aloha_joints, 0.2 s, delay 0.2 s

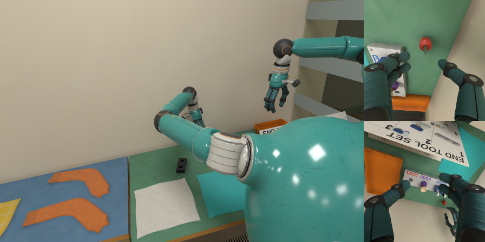R joints 126 55 -75 108 120 -93 -38, 374 -57 1134, 0 1 -100, -51 86 1, 52, tips 0 -35 145, 12 35 147, -12 34 146. L joints 86 56 -62 68 -86 85 43, 601 250 926, 3 -18 -98, 97 24 -1, 51, tips 0 34 146, 12 -33 147, -12 -33 147. Torso joints 460. Base. Camera -438 358 1535, 89 -1 -46, -7 -99 -10
[1.495, 0.979, -1.081, 1.185, -1.509, 1.481, 0.752, 0.40, 0.000, 0.034, 0.146, 0.012, -0.033, 0.147, -0.012, -0.033, 0.147, 2.201, 0.955, -1.311, 1.884, 2.090, -1.624, -0.671, 0.42, 0.000, -0.035, 0.145, 0.012, 0.035, 0.147, -0.012, 0.034, 0.146, 0.460, 0.000, 0.000, 0.000]

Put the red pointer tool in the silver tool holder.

[1.485, 0.975, -1.084, 1.183, -1.514, 1.469, 0.746, 0.41, 0.000, 0.034, 0.146, 0.012, -0.034, 0.147, -0.012, -0.033, 0.147, 2.201, 0.954, -1.311, 1.884, 2.090, -1.624, -0.672, 0.42, 0.000, -0.035, 0.145, 0.012, 0.035, 0.147, -0.012, 0.034, 0.147, 0.460, 0.000, 0.000, 0.000]
